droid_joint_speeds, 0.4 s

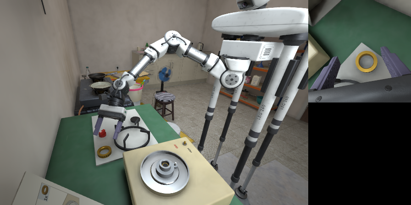R joints 48 119 -134 88 14 26 -86, 891 -47 98, 49 55 -68, 74 -68 -1, 78. Torso joints 608. Base. Camera 937 440 471, -43 -79 -44, -88 47 3

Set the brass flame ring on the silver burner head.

[0.01, -0.13, 0.03, -0.05, -0.21, -0.05, 0.11, 0.29, -0.005, 0.000, 0.000, 0.000]
